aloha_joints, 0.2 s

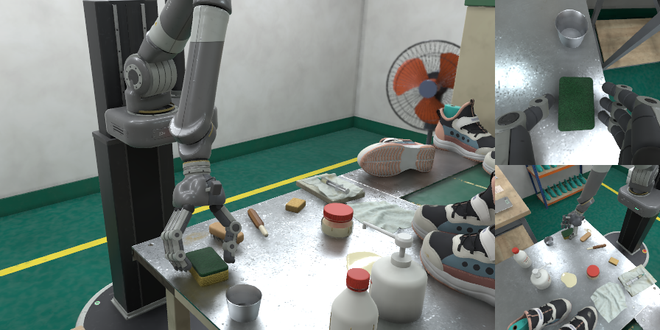R joints -16 37 -32 133 -28 -20 135, 546 -160 818, 44 -20 -88, -23 -97 11, 83, tips 0 -55 176, 30 52 178, 0 52 178, -30 52 178. Torso joints 738. Camera 1273 -623 1351, -73 58 -35, 62 78 1
[-0.281, 0.647, -0.561, 2.328, -0.488, -0.342, 2.350, 0.55, 0.000, -0.055, 0.176, 0.030, 0.052, 0.178, 0.000, 0.052, 0.178, -0.030, 0.052, 0.178, 0.738]

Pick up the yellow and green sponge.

[-0.281, 0.642, -0.560, 2.329, -0.491, -0.337, 2.349, 0.55, 0.000, -0.054, 0.176, 0.030, 0.052, 0.178, 0.000, 0.052, 0.178, -0.030, 0.053, 0.178, 0.738]
